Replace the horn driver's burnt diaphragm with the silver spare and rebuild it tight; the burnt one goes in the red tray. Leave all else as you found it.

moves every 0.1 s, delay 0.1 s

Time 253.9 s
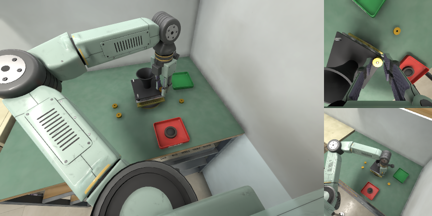C552 R499597359496600502581505441031e429541304 E485552

R500500500503443498500
R500500500503443498500e500500500
R500500500502444499500e500500500
R500500500501443498500e501498500
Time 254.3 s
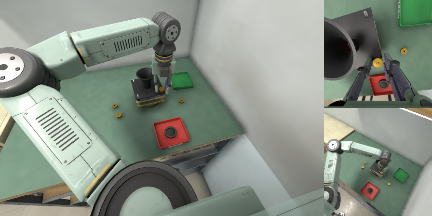C552 R499597359496600503596503527031e429541304 E485552

R500500500501443497500e499502500
R500500500501443497500
R500500500501443497500e498503499
R500499500500443498500e498504500
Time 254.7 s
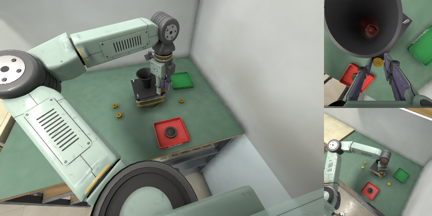C552 R500597359498600501555500583031e429540304 E485552

R500500499499448498484
R500500499499464499500
R500500500500486499500
R500500500500516500500
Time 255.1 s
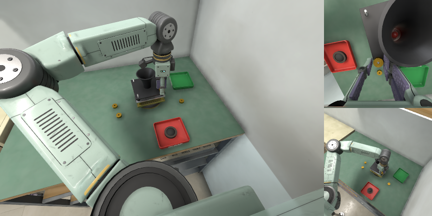C552 R499597359500600500486500599025e429539303 E485552

R500500500500541500500
R500500500500554500500e496521507
R500500500500556500500
R500500500500555500500
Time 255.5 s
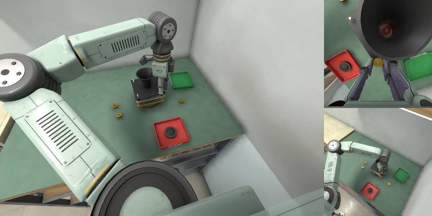C552 R499597359500600500532500595024e428544304 E485552

R500500500500555500500
R500500500500555500500
R500500500500554500500e500504501
R500500500500554500500
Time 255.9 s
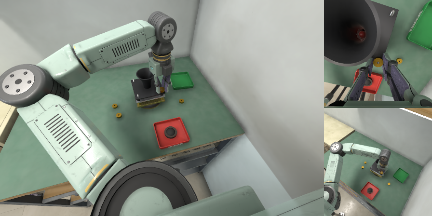C552 R499597359500600500593500536024e427551306 E485552

R500500500500555500500
R500500500500556500500e501497500
R500500500500555500500
R500500500500554500500
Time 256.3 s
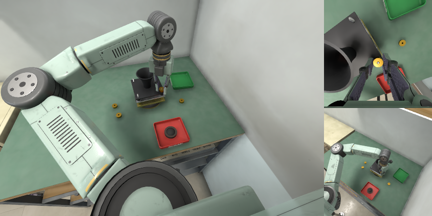C552 R499597359500600500591500459024e427551306 E485552

R501500500500554500500e501498500
R501500500500555500500
R501500500500555500500e501499501
R501500500500554500500e501494499
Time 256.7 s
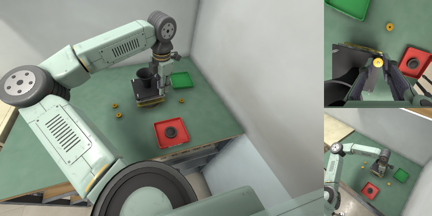C552 R499597359500600500536500407024e427552307 E485552

R501500500500555500500
R501500500500554500500e501503502
R501500500500556500500e501497500
R501500500500555500500
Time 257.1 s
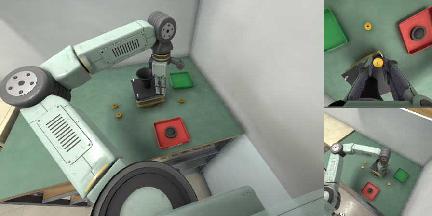C552 R499597359500600500460500408024e428551307 E485552

R501500500500556500500e500505502
R501500499500554500500e500497499
R501500499500555500500
R500500500500555500500e500503501
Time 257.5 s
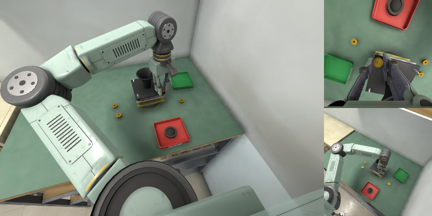C552 R499597359500600500407500463025e427551307 E485552

R500500500500552500500e500497499
R500500500500534500500
R501500499500514500500
hold
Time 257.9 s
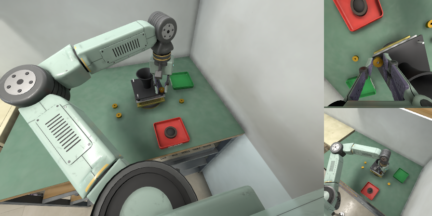C552 R499597359500600500402500520024e427551307 E485552

R501500500
R501500500500503500500
R501500500500515500500
R500500500500526500500
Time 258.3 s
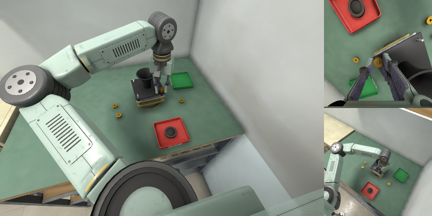C552 R499597359500600500403500524024e427551307 E485552

R500500500500522500500
hold
hold
hold
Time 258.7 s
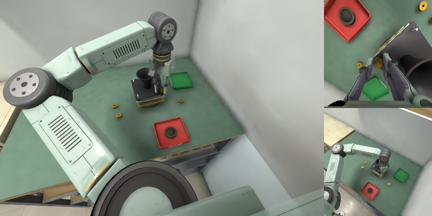C552 R499597359500600500411500546024e427553307 E485552

R501500501500500499510
R501500501500500499509
hold
hold
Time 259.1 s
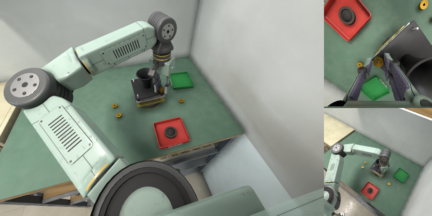C552 R500597359500600500411501546033e427553307 E485552

R500498500501500501500
R500494499502500503500
R501488499502500505500
R502482499502500505500
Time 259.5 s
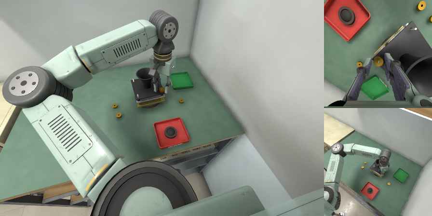C552 R500595359497600502411496546033e428551308 E485552

R501470499502489503505
R498455499502471500500e507466491
R488451499502456498500
R473457498502447497500
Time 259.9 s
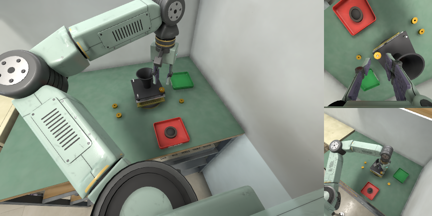C552 R498579359494600503401494513038e431538305 E485552

R458472497502443497500
R448490496502442498500
R445505496502443498500e481489458
R443512496502442498500e478504464
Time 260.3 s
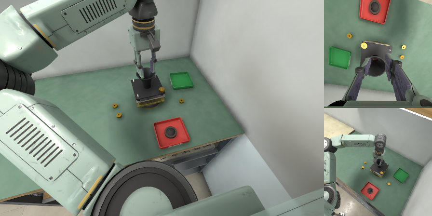C552 R479573357496600502424498435038e424531289 E485552

R444513496501444498500e480511470
R444513497501444498500
R445517497501443498500
R450523496501444499500e487510476
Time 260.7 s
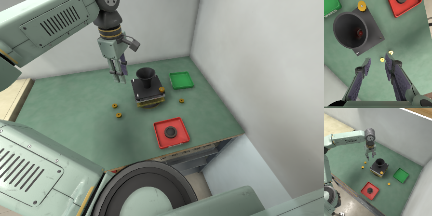C552 R455579356498600501495501400038e417534275 E485552

R457533497500444499500e486519483
R468544498500443499500
R480550499500444499500
R491550499500448499500
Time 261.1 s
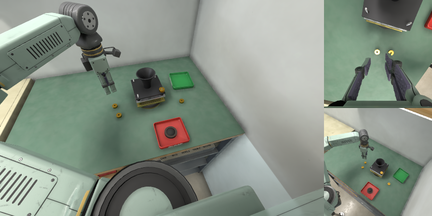C552 R441596355500600500569500428038e412540269 E485552

R498542500500462500500
R500528500500481500500
R501517500
R501510500
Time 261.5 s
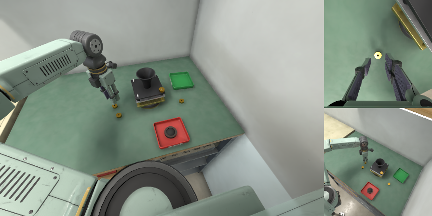C552 R441609355500600500590500456038e411543270 E485552

R500506500
hold
R500500500
hold
hold
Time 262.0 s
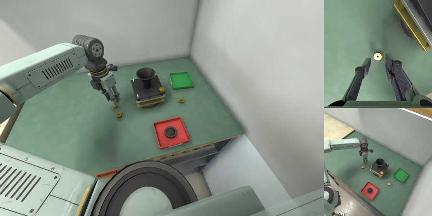C552 R441611355500600500590500456038e411544270 E485552

R500513500
R499525500
R499527500
R500519500500500500477
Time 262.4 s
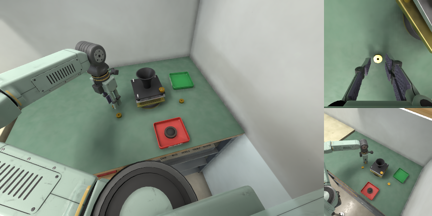C552 R440618355500600500590500456038e410547270 E485552

R501510500
R500505500
hold
hold
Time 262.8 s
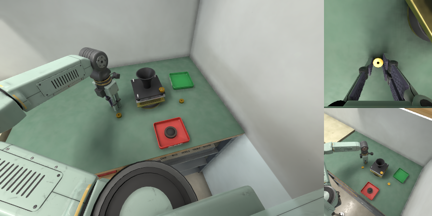C552 R440621355500600500590500456024e410548271 E485552

R500501500
hold
R500500500
R500497500
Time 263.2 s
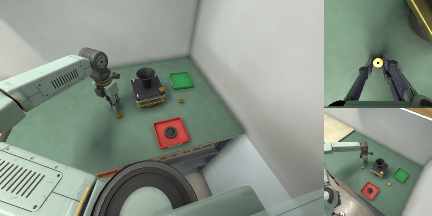C552 R440621355500600500590500456024e410548271 E485552

R500492500
R500485500
R500479501500497500500
R503470503500482500500
